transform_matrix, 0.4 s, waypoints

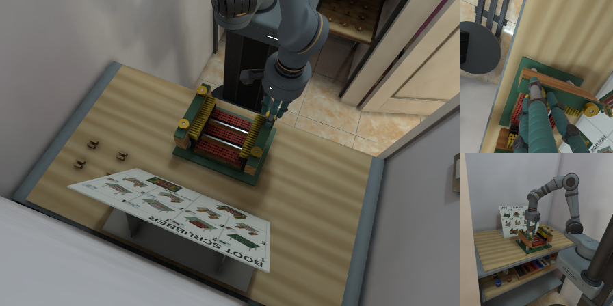R 434 191 151, 0 -1 -100, 44 90 -1, 35. Base. Camera 887 208 838, -40 -11 -91, -37 93 5
matrix: -0.900 0.436 0.001 0.434 0.436 0.900 -0.013 0.191 -0.007 -0.011 -1.000 0.151; gripper: 0.035
base: 0.000 0.000 0.000

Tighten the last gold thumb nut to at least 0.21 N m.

matrix: -0.901 0.435 0.001 0.434 0.435 0.900 -0.013 0.191 -0.007 -0.011 -1.000 0.151; gripper: 0.021
